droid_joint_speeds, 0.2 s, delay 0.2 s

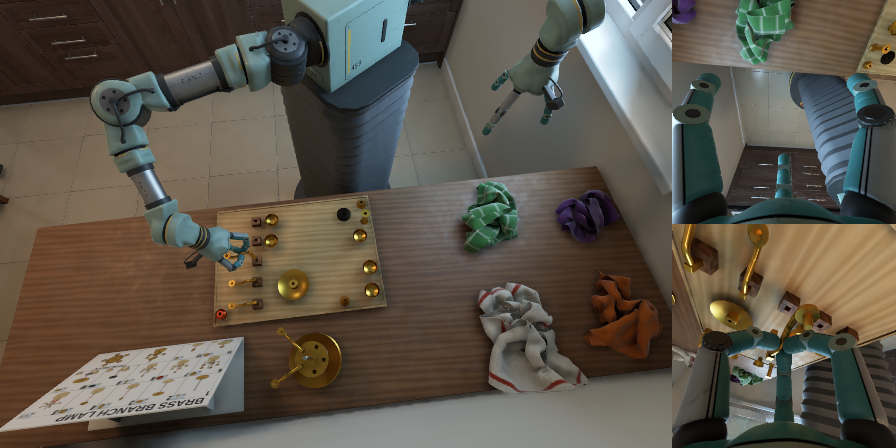R joints 74 111 -112 96 -69 57 -17, 206 -577 107, 25 36 -90, -81 59 1, 5, tips 0 -14 133, 6 4 132, -8 5 132. L joints 110 29 -89 99 -113 121 -60, 471 113 397, 0 0 -100, 0 -100 0, 142, tips 0 82 147, 71 -41 147, -71 -41 147. Torso joints 467. Base. Camera 623 -553 1010, -31 25 -92, 66 75 -2

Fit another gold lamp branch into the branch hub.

[-0.15, -0.07, 0.43, 0.12, -0.22, 0.00, 1.11, 1.00, 0.000, 0.000, 0.000, 0.000, 0.000, 0.000, 0.000, 0.000, 0.000, 0.00, 0.00, 0.00, 0.00, 0.00, 0.00, 0.00, 0.00, 0.000, 0.000, 0.000, 0.000, 0.000, 0.000, 0.000, 0.000, 0.000, 0.000, 0.000, 0.000, 0.00]
